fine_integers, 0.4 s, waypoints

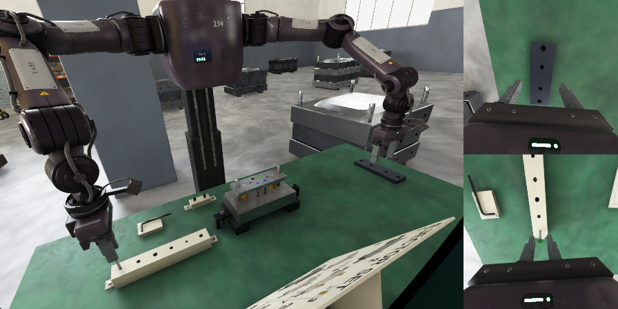R 484 -414 99, 0 1 -100, 100 0 0, 24. L 496 515 66, 0 0 -100, -5 -100 0, 78. Base. Camera 901 -290 481, -82 36 -45, 44 90 -7
48352,-41417,9913,-22215,-22185,-94,2374,49616,51480,6615,-31402,825,-3,7777,0,0,0

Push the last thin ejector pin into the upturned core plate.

48327,-41440,9852,-22214,-22182,-92,0,49624,51465,6609,-31407,828,3,7776,-1,-2,-1
